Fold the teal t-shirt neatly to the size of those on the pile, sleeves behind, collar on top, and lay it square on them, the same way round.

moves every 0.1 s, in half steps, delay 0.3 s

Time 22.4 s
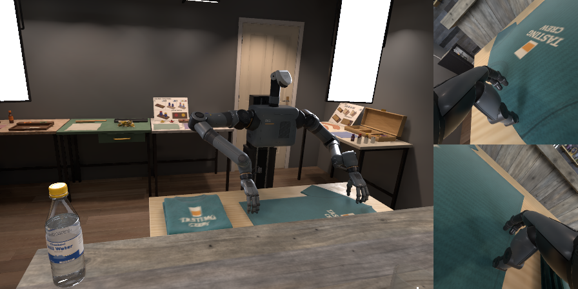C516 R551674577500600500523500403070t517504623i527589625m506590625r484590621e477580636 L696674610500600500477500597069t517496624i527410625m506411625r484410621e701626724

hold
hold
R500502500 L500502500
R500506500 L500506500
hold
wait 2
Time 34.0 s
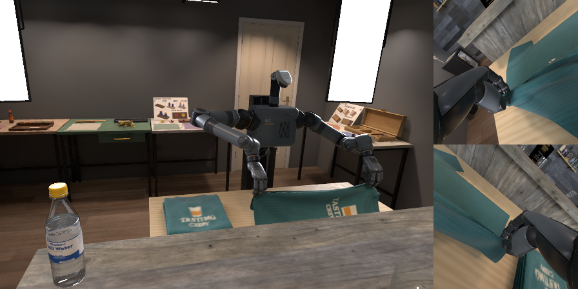C516 R556639553500600500523500403000t517546620i525560624m506560624r487555621e481572630 L702639586500600500477500597000t518457621i525440624m506439624r487445621e711616696

R509458461 L509458461
R509460461 L509460461
R509460461 L509462461
R509462461 L509462461
R509464461 L511464461
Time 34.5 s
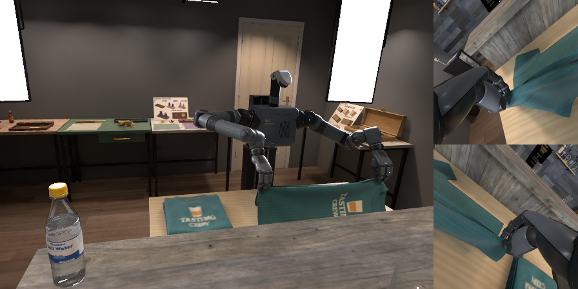C516 R559627542500600500524500403000t517546620i525560624m506560624r487555621e486573624 L705627575500600500477500597000t518457621i525440624m506439624r487445621e712611683

R508466463 L511464461
R508468465 L508468465
R507472467 L507472468
R506476475 L506476475
R506482481 L505482480
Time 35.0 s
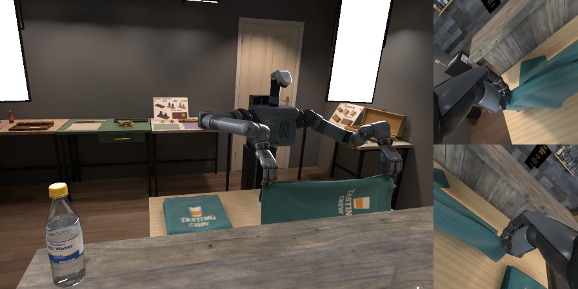C516 R562618531500600500523500403000t517546620i525560624m506560624r487555621e492573617 L708618565500600501477499597000t518457621i525440624m506439624r487445621e710606671

R504488489 L502490488
hold
hold
L501498503
hold
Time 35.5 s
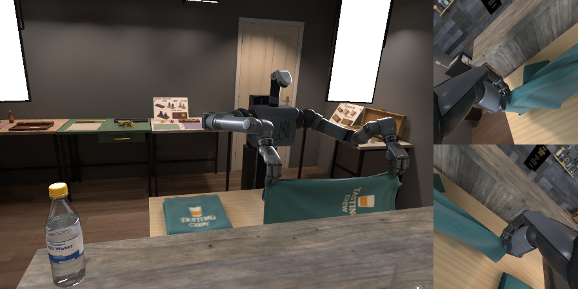C516 R563614527500600500524500403000t517546620i525560624m506560624r487555621e496573614 L709614560500600500477500597000t518457621i525440624m506439624r487445621e708603666

hold
hold
L501498503
hold
hold
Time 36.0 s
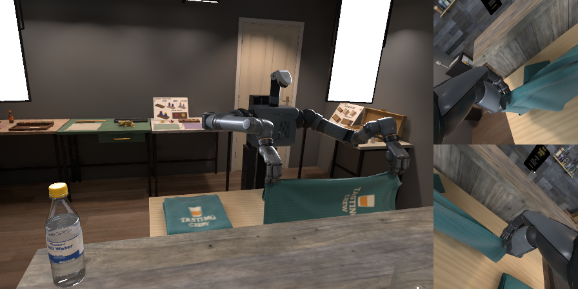C516 R563614527500600500523500403000t517546620i525560624m506560624r487555621e496573615 L709614560500600500477500597000t518457621i525440624m506439624r487445621e708603666

hold
L500500500
hold
hold
hold
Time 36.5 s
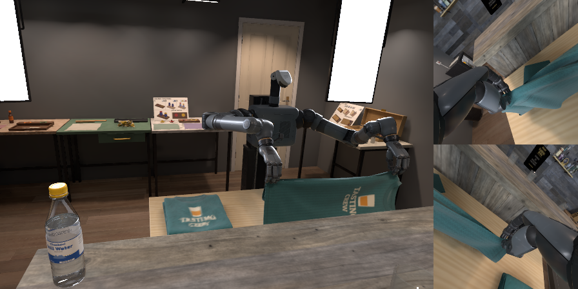C516 R563614527500600500523500403000t517546620i525560624m506560624r487555621e496573615 L709614560500600500477500597000t518457621i525440624m506439624r487445621e708603666

hold
hold
hold
hold
hold
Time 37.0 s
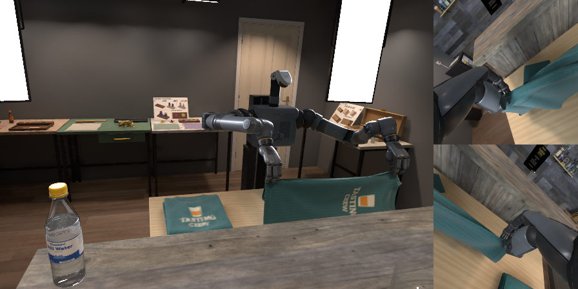C516 R563614527500600500523500403000t517546620i525560624m506560624r487555621e496573615 L709614560500600500477500597000t518457621i525440624m506439624r487445621e708603666

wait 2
R498506506 L500504506
R495512513498500499500 L498512512498500499500
R494520519496500499500 L496520518496500499500
R492524523496500499500 L496524524496500501500
R492528525496500499500 L495528528496500501500
R491530527496500499500 L497530528496500499500
R492532529496500499500 L494532530496500499500
R490532528494500498500 L494532530494500498500
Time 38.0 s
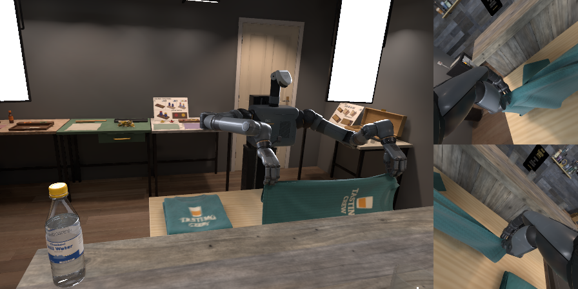C516 R562619531501600497523497403000t517546620i525560624m506560624r487555621e491574619 L708619564500600497477503597000t518457621i525440624m506439624r487445621e710608674

R492532531494500498500 L494532530494500498500
R492532531494500500500 L493532532494500500500
R492532531494500500500 L493532532494500500500
R492532529494500498500 L492534531494500498500
R494532530494500498500 L492532529494500498500
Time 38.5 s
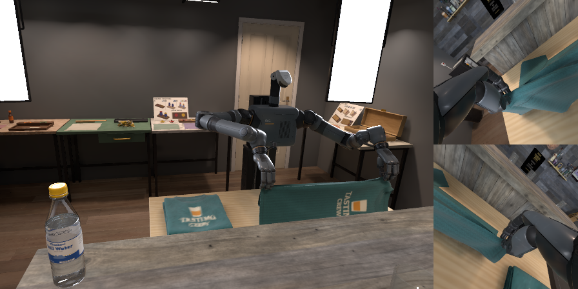C516 R559628538502600492523492403000t517546620i525560624m506560624r487555621e485574625 L707628572502600492477508597000t518457621i525440624m506439624r487445621e711614685

R492532531494500498500 L494532530494500498500
R492532531494500498500 L493532532494500498500e497510546
R492532531494500498500 L492532531494500498500
R493532532494500500500 L492532531494500500500
R494530530494498500500m500490496 L492532529494500500500
